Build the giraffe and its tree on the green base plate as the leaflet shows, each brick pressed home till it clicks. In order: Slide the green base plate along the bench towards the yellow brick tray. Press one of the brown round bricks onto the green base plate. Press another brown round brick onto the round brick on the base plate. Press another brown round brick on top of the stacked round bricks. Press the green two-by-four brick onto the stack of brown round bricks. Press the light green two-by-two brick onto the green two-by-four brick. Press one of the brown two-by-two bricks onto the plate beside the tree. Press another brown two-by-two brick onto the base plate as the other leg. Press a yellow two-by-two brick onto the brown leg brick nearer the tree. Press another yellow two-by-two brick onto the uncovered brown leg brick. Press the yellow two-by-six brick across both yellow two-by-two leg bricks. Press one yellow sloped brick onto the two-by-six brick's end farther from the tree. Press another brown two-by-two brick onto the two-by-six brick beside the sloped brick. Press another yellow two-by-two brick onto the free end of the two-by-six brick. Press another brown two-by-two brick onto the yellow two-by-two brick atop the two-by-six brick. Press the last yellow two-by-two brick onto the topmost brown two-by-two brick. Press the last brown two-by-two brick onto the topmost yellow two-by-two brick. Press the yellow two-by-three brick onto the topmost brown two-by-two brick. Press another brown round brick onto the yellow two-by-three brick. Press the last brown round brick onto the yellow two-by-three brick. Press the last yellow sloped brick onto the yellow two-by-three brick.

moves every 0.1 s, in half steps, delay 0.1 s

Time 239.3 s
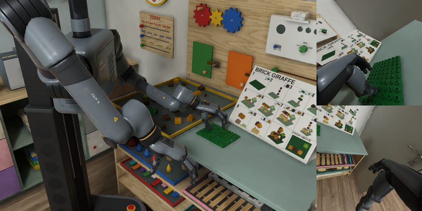C528 R512642417499600500599501489096t517487622i529606623m506607625r482607621e434525404 L569680542536593490410537523050t516487624i527420625m506420625r487460567e459637606

L498488503t499506499e500494507
L499480502e503492509
L500484500t501498500e503494507
Lt501495500e501498503
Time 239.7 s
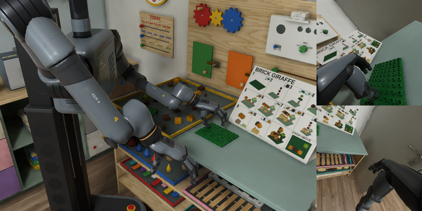C528 R512642417499600500599501489096t517487622i529606623m506607625r482607621e434525404 L569678542536593491410537523055t516492623i527420625m506420625r487460567e459636607

hold
hold
L497486508499496502500
L491474521497490505500t500499500
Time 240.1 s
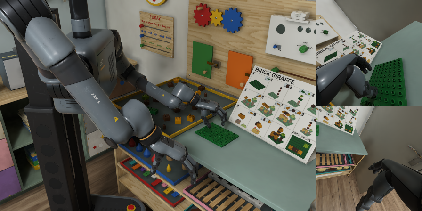C528 R512642417499600500599501489096t517487622i529606623m506607625r482607621e434525404 L569677543536593491410537522051t517488623i527420625m506420625r487460567e459635608

L478468552495476511500
L467470584492462519500
L462472606492458523500e464460541
L461478618495460526500
